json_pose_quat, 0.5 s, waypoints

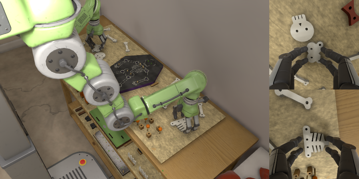R 510 -303 32, 0 -1 -100, -24 -97 1, 66, tips 18 -41 147, 18 41 147, -18 41 147, -18 -41 147. L 485 403 37, 0 0 -100, -70 72 0, 34, tips 18 25 147, 18 -25 147, -18 -25 146, -18 25 146. Base. Camera -52 -669 893, 42 55 -72, 80 -60 2
{"right": {"position": [0.510, -0.303, 0.032], "rotation": [0.003, 0.993, -0.121, 0.000], "gripper": 0.066, "thumb": [0.018, -0.041, 0.147], "index": [0.018, 0.041, 0.147], "middle": [-0.018, 0.041, 0.147], "ring": [-0.018, -0.041, 0.147]}, "left": {"position": [0.485, 0.403, 0.037], "rotation": [0.001, -0.377, 0.926, 0.000], "gripper": 0.034, "thumb": [0.018, 0.025, 0.147], "index": [0.018, -0.025, 0.147], "middle": [-0.018, -0.025, 0.146], "ring": [-0.018, 0.025, 0.146]}, "base": [0.000, 0.000, 0.000]}

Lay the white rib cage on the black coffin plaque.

{"right": {"position": [0.509, -0.304, 0.023], "rotation": [0.003, 0.993, -0.120, 0.001], "gripper": 0.050, "thumb": [0.018, -0.032, 0.147], "index": [0.018, 0.033, 0.147], "middle": [-0.018, 0.033, 0.147], "ring": [-0.018, -0.034, 0.146]}, "left": {"thumb": [0.018, 0.025, 0.146], "index": [0.018, -0.025, 0.146]}, "base": [0.001, 0.000, -0.001]}
